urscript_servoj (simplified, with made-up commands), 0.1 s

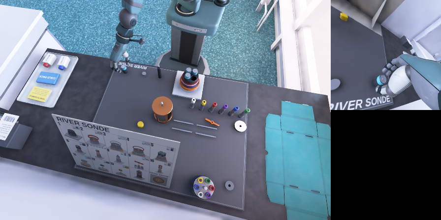R joints 25 19 125 0 0, 521 -195 58, 0 0 -100, 91 -42 0, 42, tips 15 18 124, 24 75 125, 7 75 125. Torso joints 484. Base. Camera 909 216 732, -33 -15 -93, -36 93 -2
servoj([0.4310, 0.3242, 2.1756, -0.0076, -0.0029])
rq_move(144)
set_thumb([0.015, 0.018, 0.124])
set_index([0.024, 0.075, 0.125])
set_middle([0.007, 0.075, 0.125])
set_torso([0.484])
set_base([0.000, 0.000, 0.0000])

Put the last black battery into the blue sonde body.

rq_move(167)
set_thumb([0.015, 0.023, 0.124])
set_index([0.024, 0.070, 0.125])
set_middle([0.007, 0.071, 0.125])
set_base([0.000, 0.000, -0.0001])
